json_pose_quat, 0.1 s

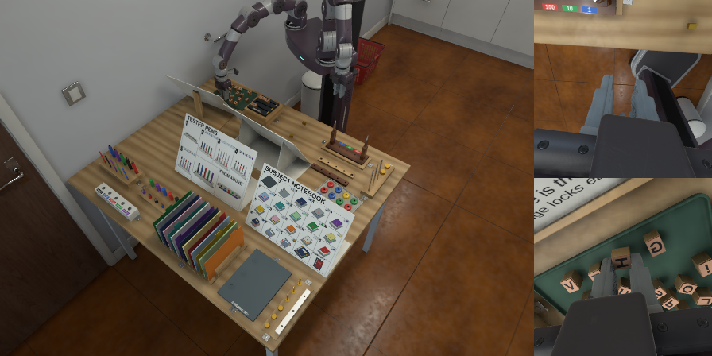R 559 -72 36, 0 0 -100, 31 -95 0, 19. L 138 431 269, -1 0 -100, 35 -94 -1, 23. Base. Camera 1013 1646 1420, -24 -59 -77, -91 41 -3
{"right": {"position": [0.559, -0.072, 0.036], "rotation": [0.002, -0.987, -0.159, -0.001], "gripper": 0.019}, "left": {"position": [0.138, 0.431, 0.269], "rotation": [0.002, -0.984, -0.176, 0.006], "gripper": 0.023}, "base": [0.000, 0.000, 0.000]}

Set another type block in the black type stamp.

{"right": {"position": [0.559, -0.072, 0.060], "rotation": [0.002, -0.988, -0.157, -0.001], "gripper": 0.013}}
